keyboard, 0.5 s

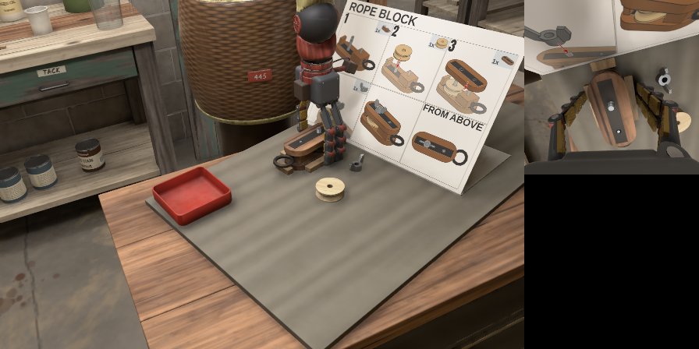R 84 593 944, 1 100 -2, 49 -2 -87, 101. Camera 621, -4 57 82, 100 7 0

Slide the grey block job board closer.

> d8 s11 e1 x17
